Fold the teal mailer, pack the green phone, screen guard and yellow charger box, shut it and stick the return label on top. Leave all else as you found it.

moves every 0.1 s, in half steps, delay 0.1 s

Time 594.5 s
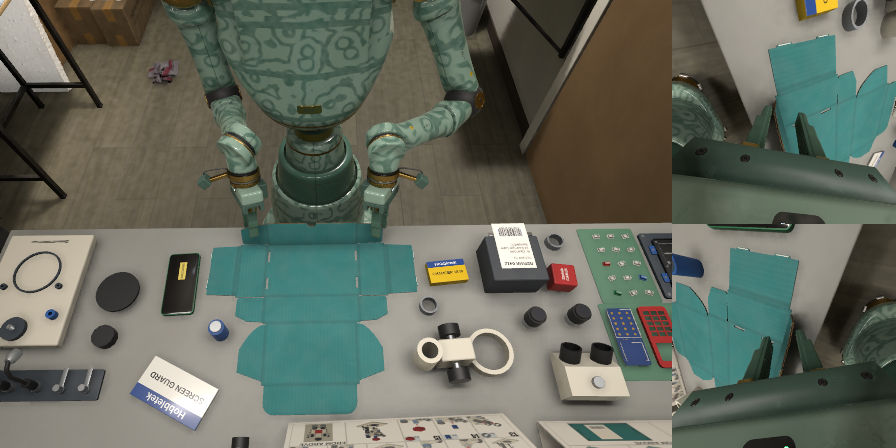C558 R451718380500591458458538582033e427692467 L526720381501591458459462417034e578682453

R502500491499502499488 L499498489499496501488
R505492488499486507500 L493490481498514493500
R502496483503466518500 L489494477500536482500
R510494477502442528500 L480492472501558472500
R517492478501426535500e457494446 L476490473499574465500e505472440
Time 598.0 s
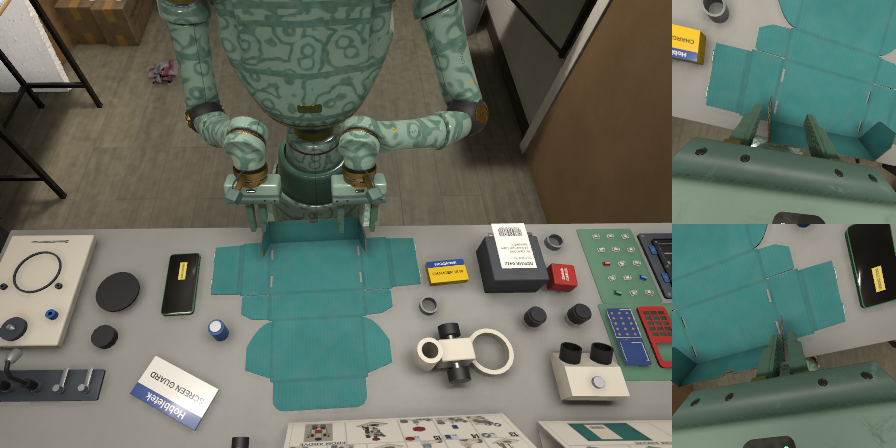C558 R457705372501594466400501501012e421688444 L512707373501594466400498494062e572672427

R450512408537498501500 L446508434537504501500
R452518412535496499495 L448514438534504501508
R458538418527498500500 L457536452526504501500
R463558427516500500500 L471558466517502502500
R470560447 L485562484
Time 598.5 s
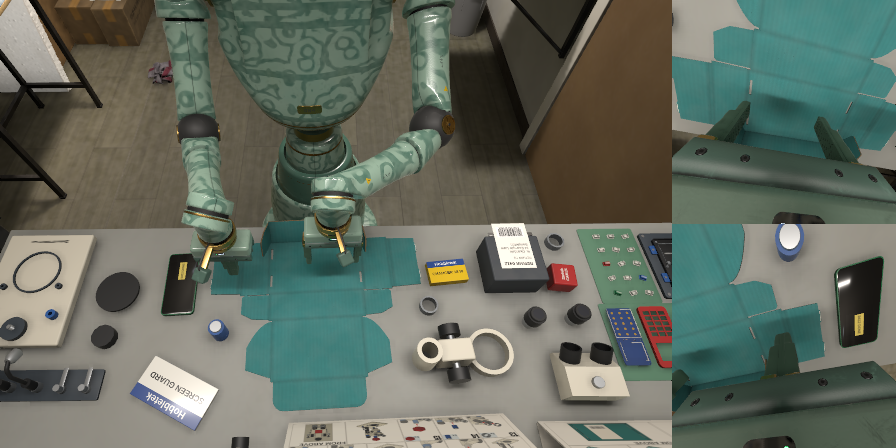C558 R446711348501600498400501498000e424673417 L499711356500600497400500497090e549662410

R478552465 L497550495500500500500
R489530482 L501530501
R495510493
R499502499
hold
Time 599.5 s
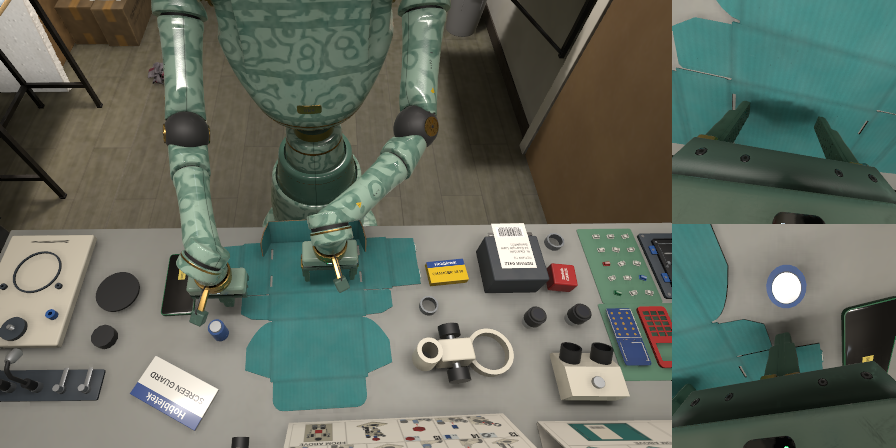C558 R443726338500600500400500496000e424664407 L499727354500600500400500496090e542664411

R504512501 L499516501
R508508499 L500518503
R513506498 L500518503
R517508499
R517506499 L499518501
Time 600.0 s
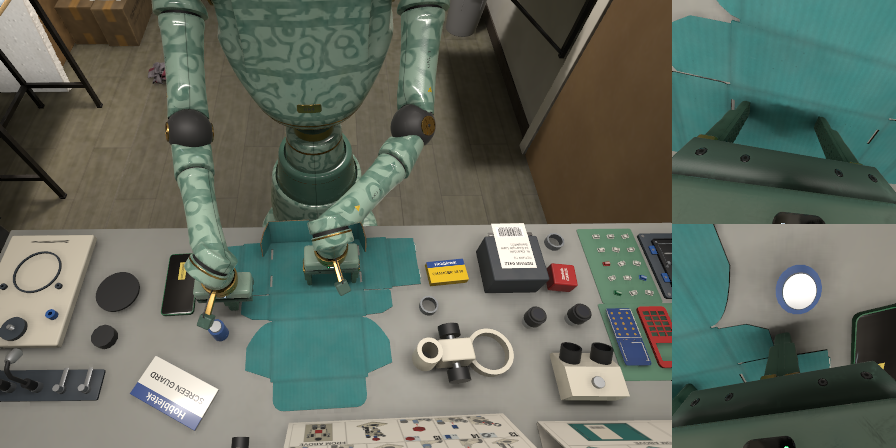C558 R445728338499600499400499495000e426662406 L499729354502600500400502496091e541664411

hold
R511500499
R511494499501498496500
R511484499501498487500
R514476499502500480500
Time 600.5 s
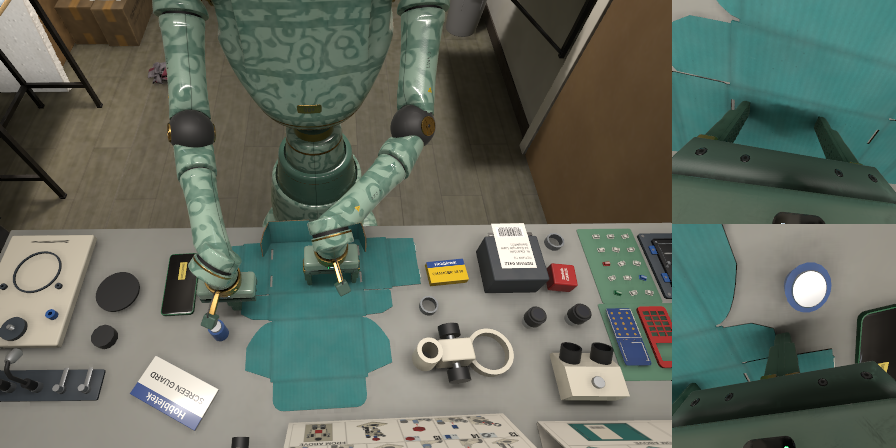C558 R446728338499600499400499495000e427662406 L499729354502600500400502496091e541664411

R520472499501500474500
R525472498502500470500
R534472498501500466500
R541474499502500464500
R545484500501500472500
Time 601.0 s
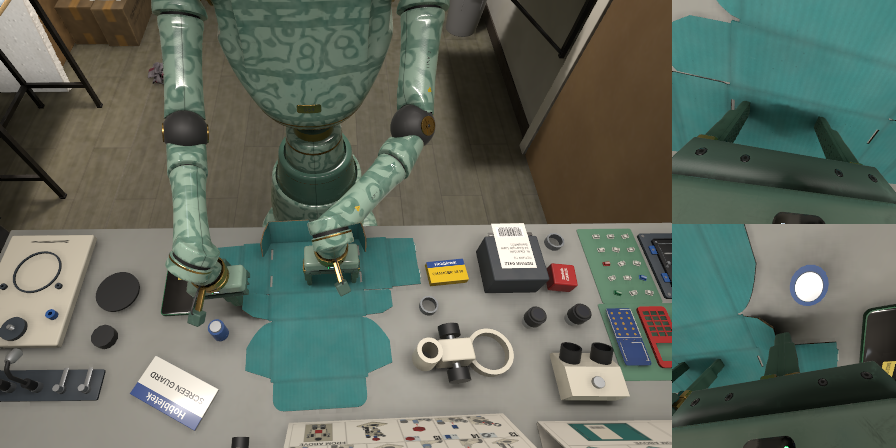C558 R449720338520598501402520495000e423664408 L499729354502600500400502495091e541664411

R548494503500500482500
R550502501501500487500
R545502500501500490500 L500518503
R545508500502500489500
R545518500501500487500
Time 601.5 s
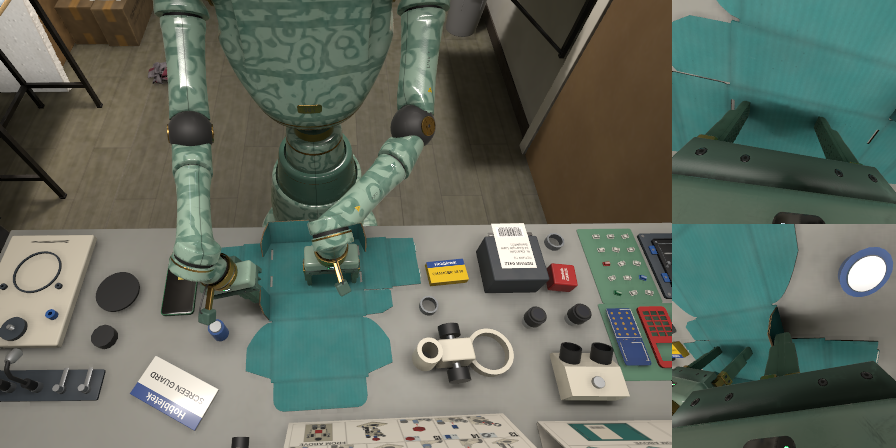C558 R461718338536593502407536495000e426665408 L499729354502600500400502495091e541664411

R538526499501500487500
R533530499501500490500
R523530499500500494500
R514530499
R508524499
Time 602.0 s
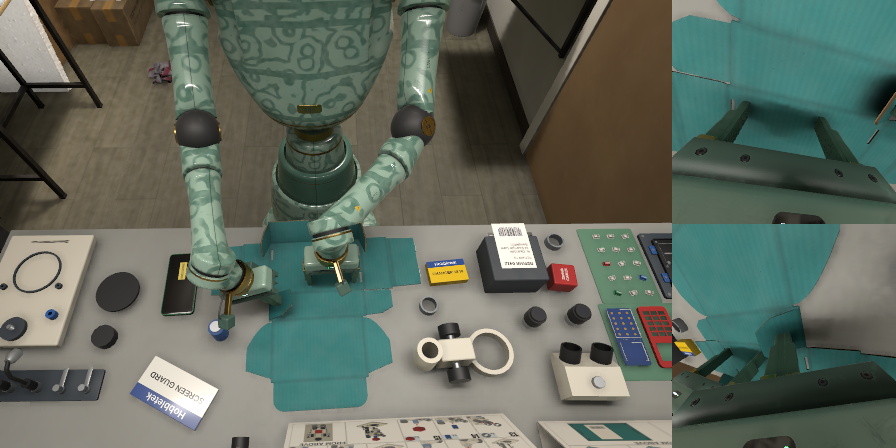C558 R470724339545589502411545495000e430663407 L499729354502600500400502495091e541664411

R503514500
R499500499
R496484499500500506500
R483466498500500516500
R470456498500500524500
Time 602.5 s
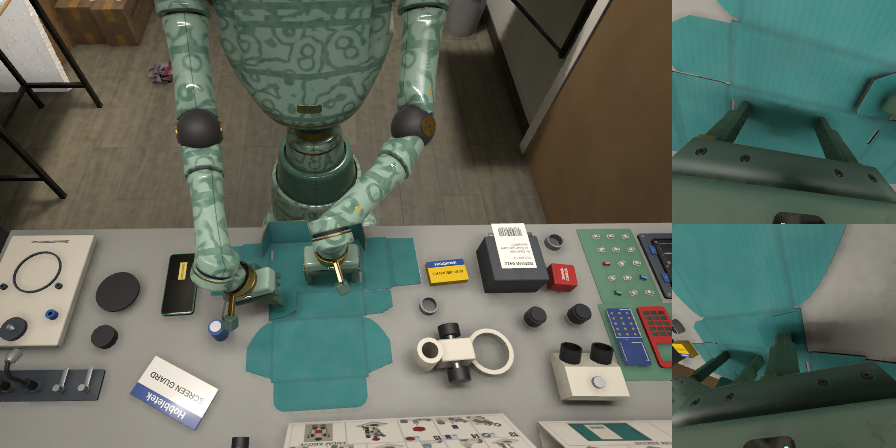C558 R471725339544590502410544495000e430663407 L499729354502600500400502495091e541664411

R456456496499500531500
R447460496498500536500
R445460496499500537500
R443462501501500535500
R430474519500500530500e475516513
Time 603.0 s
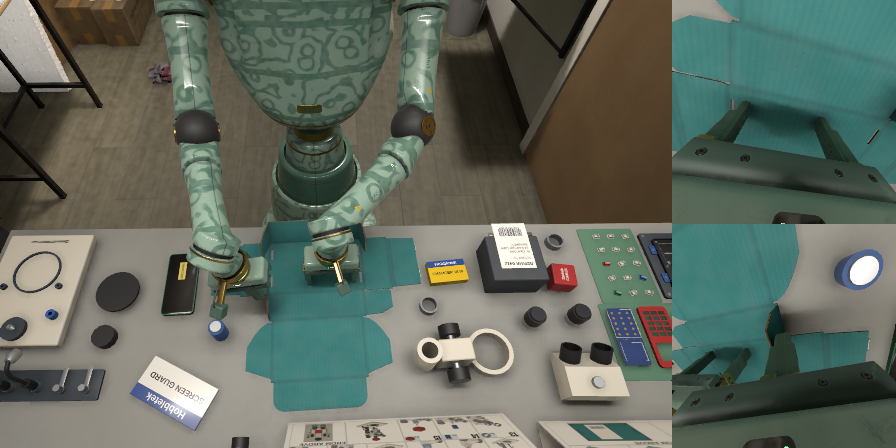C558 R460714339518598500402518495000e429664408 L499729354502600500400502495091e541664411

R416490541500500524500e458540535
R410512554500500516500
R416532556
R420544557503500503500
R425546554
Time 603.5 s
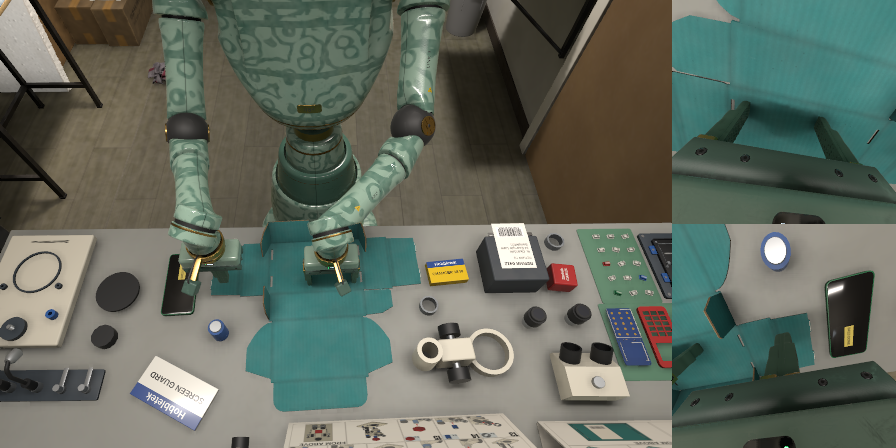C558 R439713349500600499400500495000e418673417 L499729354502600500400502495091e541663411

R438540544
R452532533
R474518517
hold
hold
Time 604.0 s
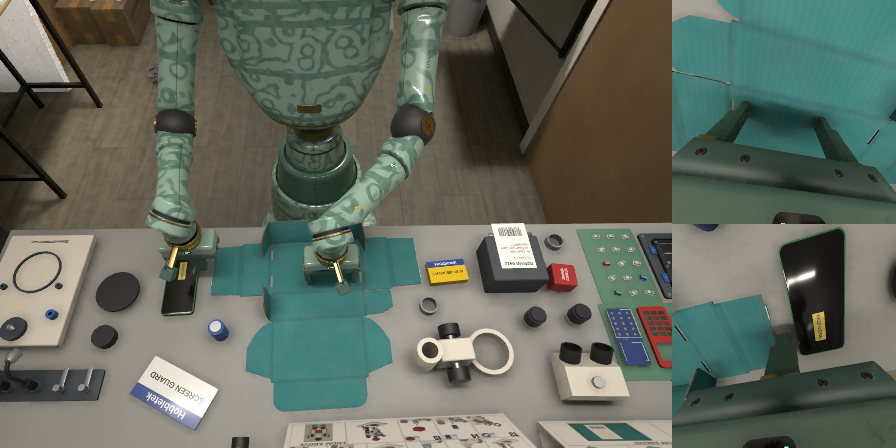C558 R425722359500600500400500495000e408680429 L499729354502600500400502495091e541663411

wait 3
R500502497
hold
hold
R500500497
hold
R500504497
R501516499
R503528500
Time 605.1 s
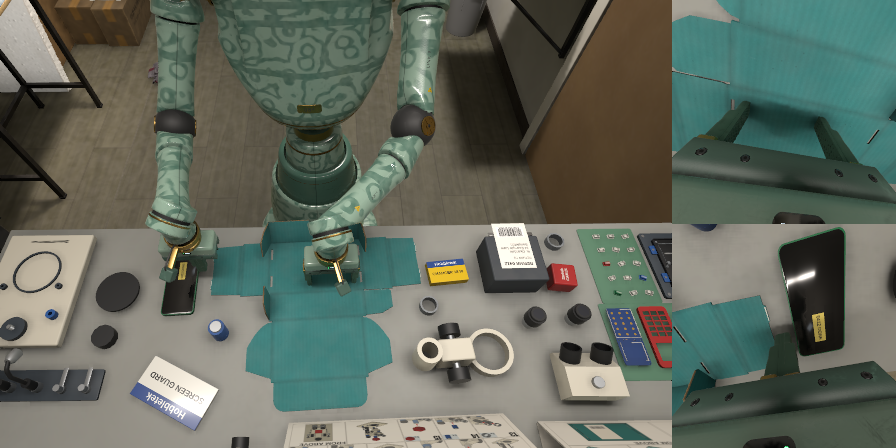C558 R425723359500600500400500495000e408680428 L499729354502600500400502495091e541663411

R503530500
R503522497
R507514498
R511508499
R511504499
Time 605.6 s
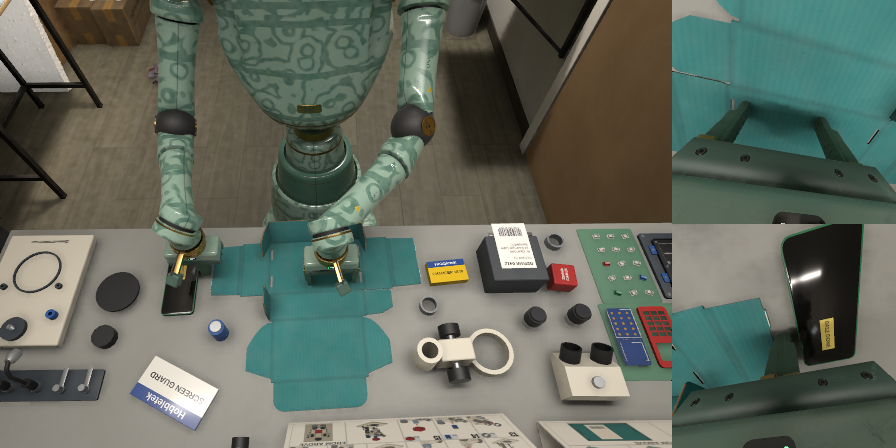C558 R426729359500600500400500495000e408680429 L499729354502600500400502495091e541663411

R511504499
R508502499
R508500499
R508496499
R508488499
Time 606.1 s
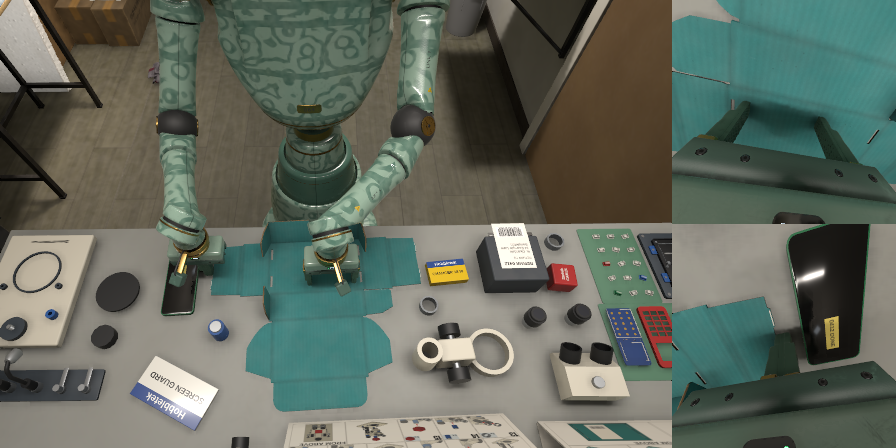C558 R427729359499600500400499495000e409680429 L499729354502600500400502495091e541663411

R511480499501500490500
R515476498502500480500
R520474499501500474500
R525470498500500470500
R533470499501500469500
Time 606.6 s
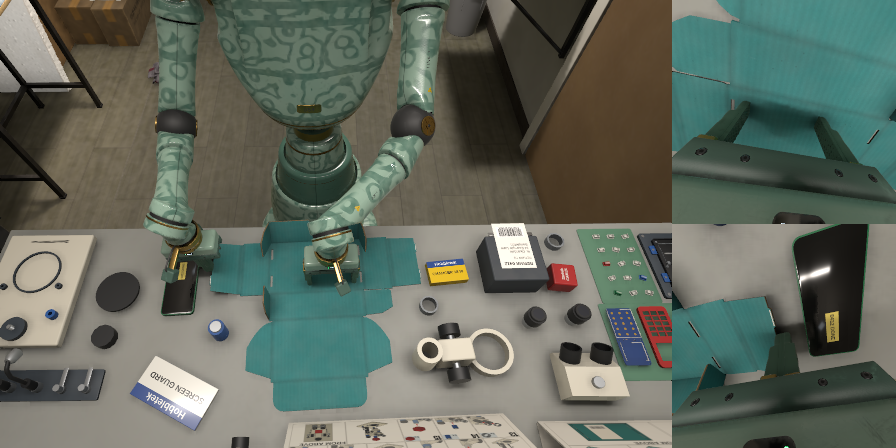C558 R429722359511599501401511495000e409680429 L499729354502600500400502496091e541663411

R540472498502500467500
R544476499501500477500
R545484497499500486500
R545500497500500479500
R544514499502500467500
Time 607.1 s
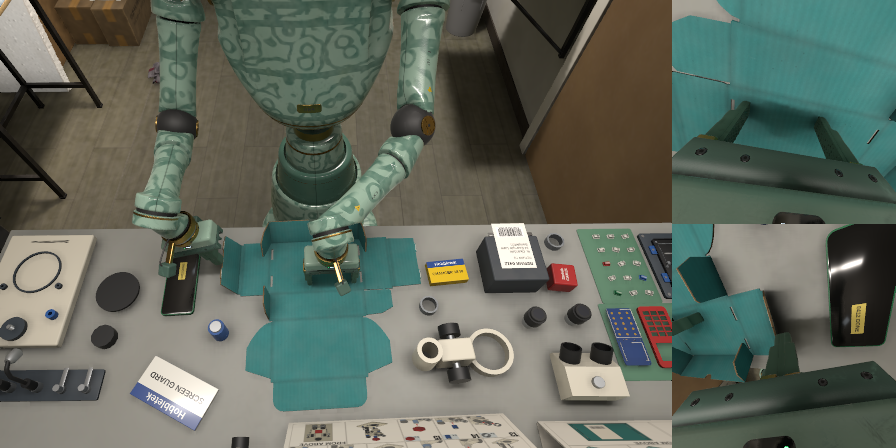C558 R437715360531595501405531495000e409680428 L499729354502600499400502495091e541663411

R531534498501500474500
R518542497500500494500
R506540500498502520500
R500540500498500544500
R499536499498500554500
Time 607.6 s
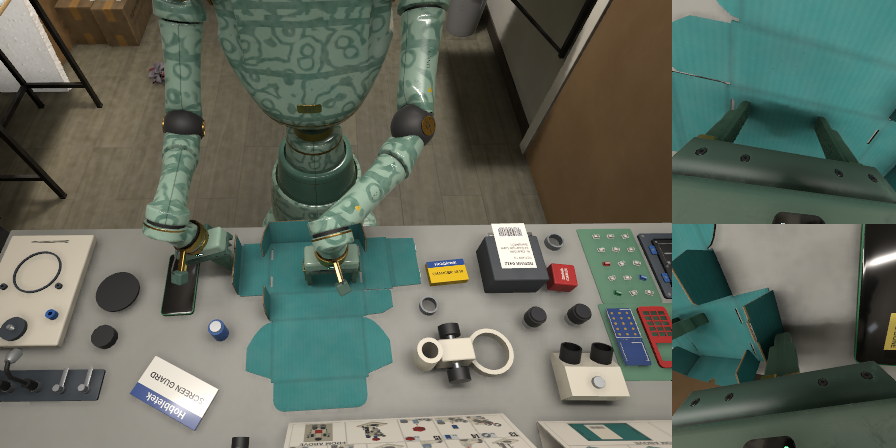C558 R442723360534594502406534495000e412681430 L499729354502600500400502495091e541663411

R501530499498500551500
R504518498497500537500
R510508498499500523500
R510498498
R507490498500500503500
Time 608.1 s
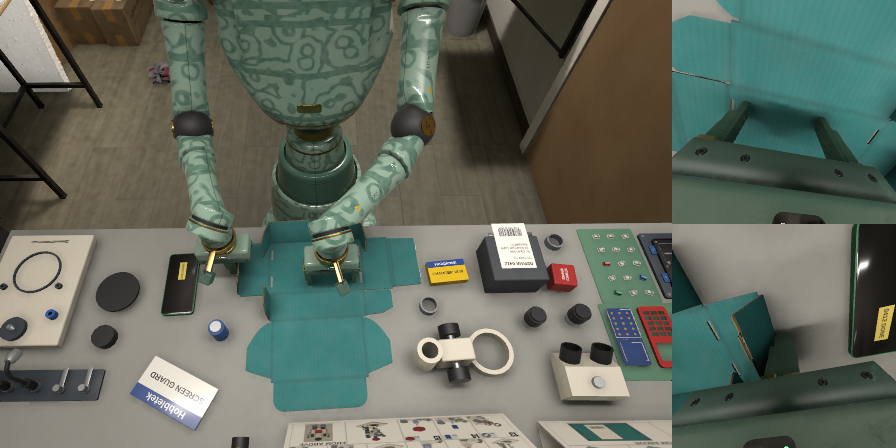C558 R442728360500600500400500495000e418681428 L499729354502600500400502495091e541663411

R508484499
R510480498500500500500
R510486498
hold
hold
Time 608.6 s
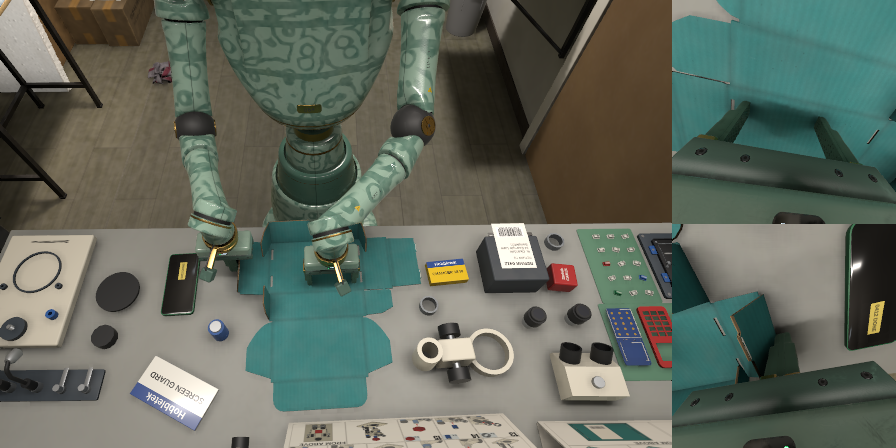C558 R443725360499600500400499495000e419681427 L499729354502600500400502496091e541663411

R513484498
R518470497
R525464498
R531468498
R538472499
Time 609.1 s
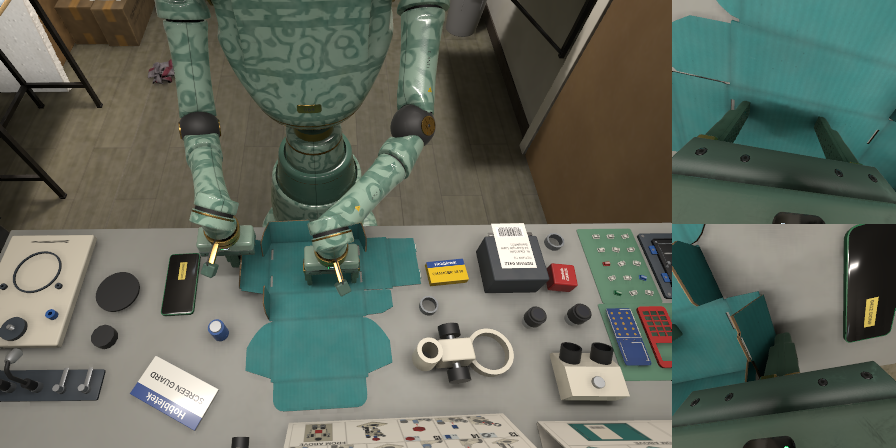C558 R445719360499600500400499495000e422681427 L499729354502600500400502496091e541663411

R544476499
R547484499
R548492497
R541498499
R530502500
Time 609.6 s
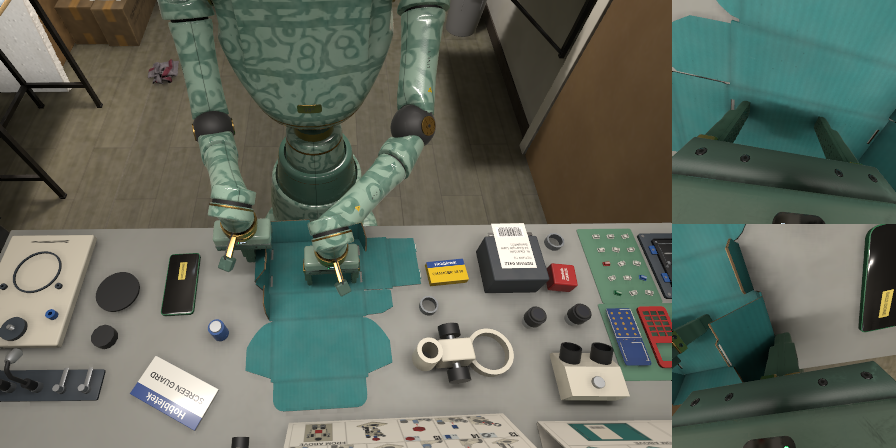C558 R455713360500600500400500495000e431679425 L499729354502600500400502496091e541663411

R501506499
R470508498
R447510496
R437508495 L500510503499500504497
R437496495 L511470499499504504500
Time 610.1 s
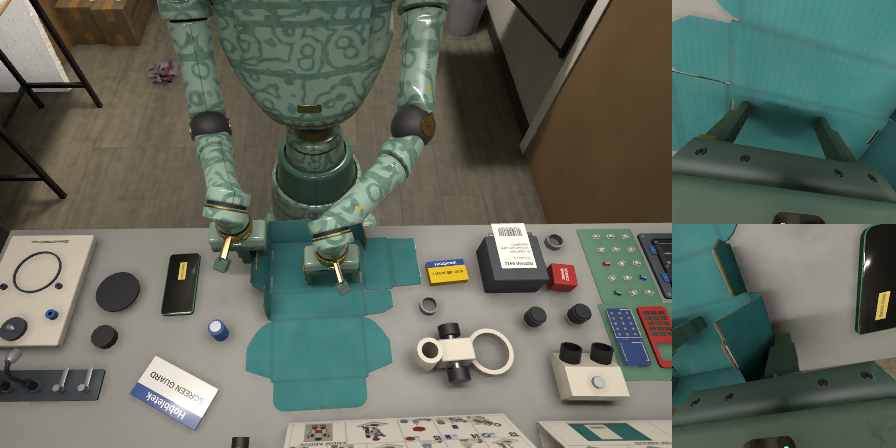C558 R450715360500600500400500495000e429680426 L499729354502600500400502496090e541663411

R442482497500500500510 L521430494502508504485
R465464501500496500507 L526432491500520503500
R489452498497494500500e508492491 L527464494499532501500
R500448497497492500500e443480474 L525486496500538500500
R504452501499486499514e407472466 L528488493500542500484
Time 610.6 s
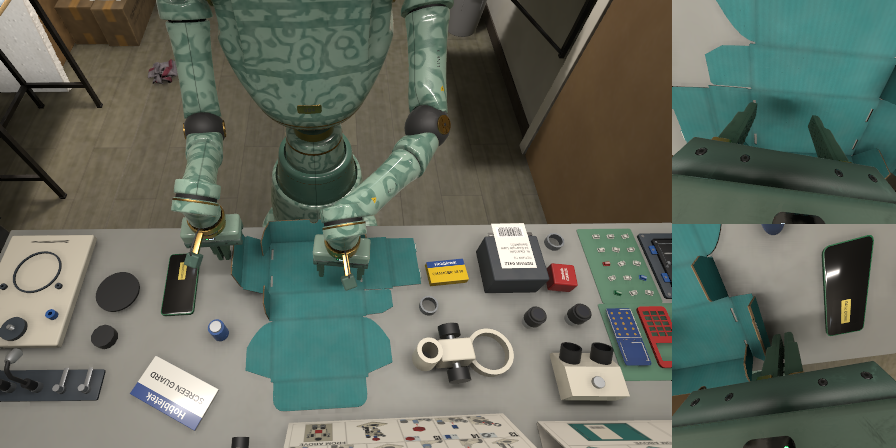C558 R441707359501600498400501492004e425680426 L505718353500600500401500513073e548662411

R517468507498462496500e429474475 L540486488500554500500
R542476507495440490519e464480484 L554484484499568499484
R560480508494428489500e479482484 L566486483499574499500
R567484506494426489515e485482481 L563490483500574500484
R567488506492426488500e489480479 L560496484500574500500
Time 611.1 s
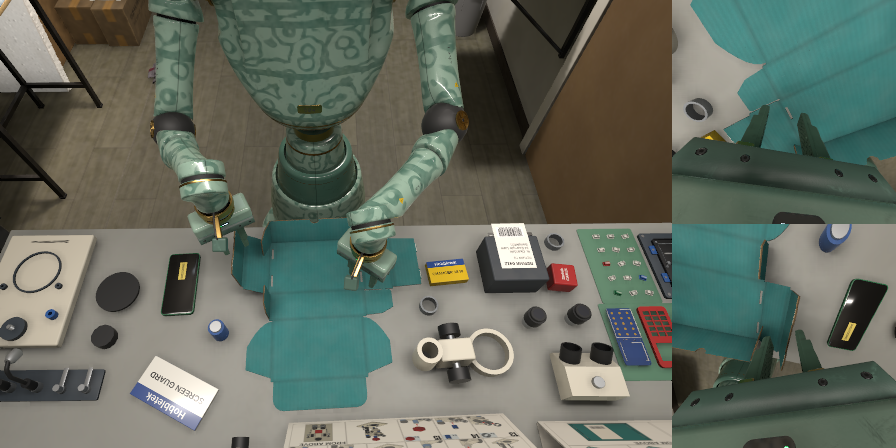C558 R450699360507600496414504448045e410674420 L518715349500600500424500565027e556660410

R573492505492426488511e499482480 L560506484497576500485
R593498507491426489500e533494484 L564524482497576500500
R611504507491426489510e566504489 L564540482499572499490
R622512507491426489500e585504495 L554542484499560499500
R621522505492432488506 L537532488497544500500
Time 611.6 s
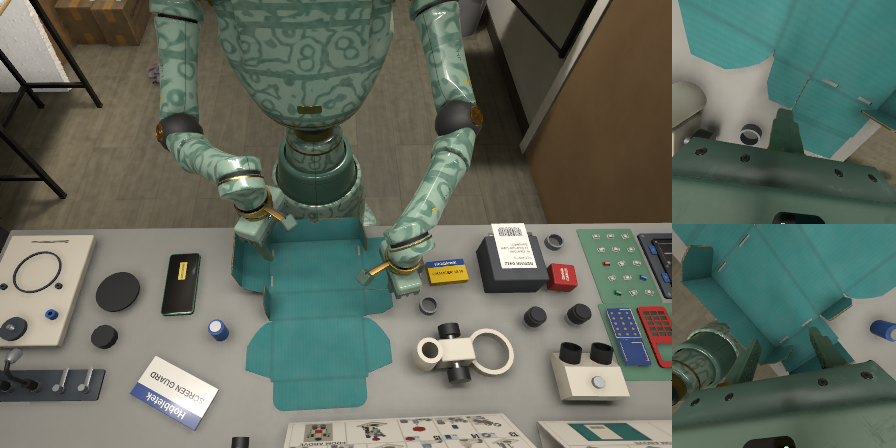C558 R474699362519598497467504406068e416671415 L534721344500600501480499598000e563658410

R604544506492444491500 L518516495497524500500
R578564505494458492500
R541572505496476496500
R511566502
R500540500
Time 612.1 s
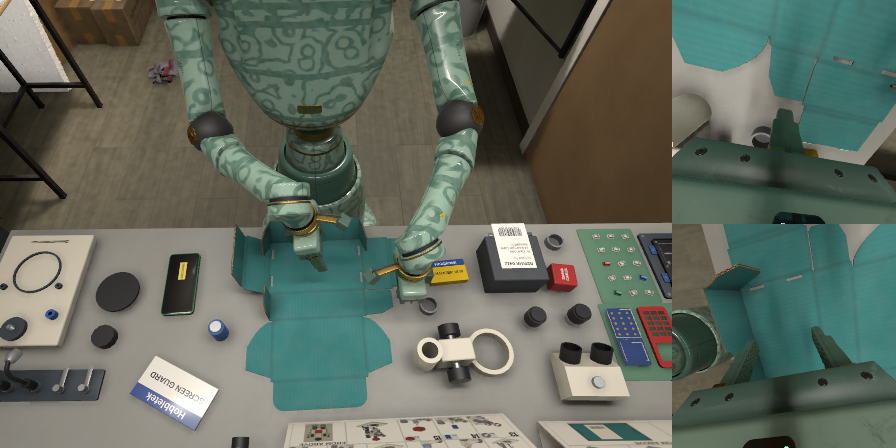C558 R494713363525597502506501400074e433671416 L538724343499600500496500600000e564658410

hold
L501500501
hold
hold
hold
R499498504
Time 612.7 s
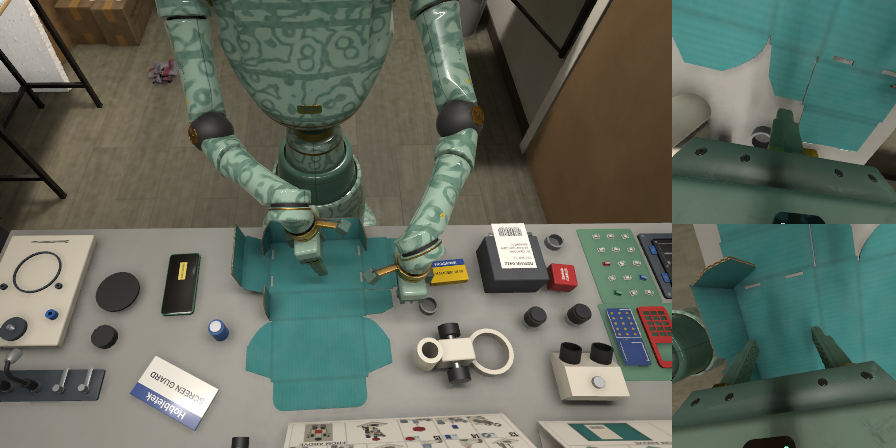C558 R494716363525597501505500400074e433672417 L538724343500600500495500600000e564658411

hold
hold
hold
R503526505
R505552507 L499502501
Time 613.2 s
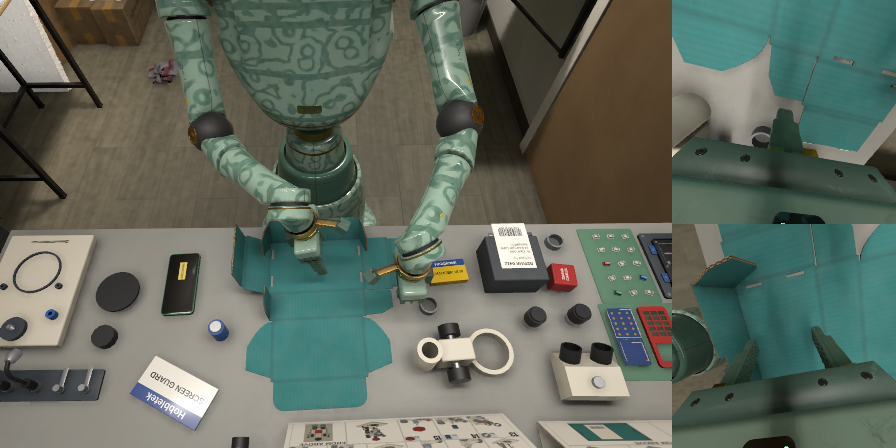C558 R494716363526597501505500400074e432673417 L538724343500600500495500600000e564658411

R503556505 L497516503
R500544503 L498530506
R499528501 L496530504501500499500
R499516501 L496520502
R499512501501500499500 L493510499
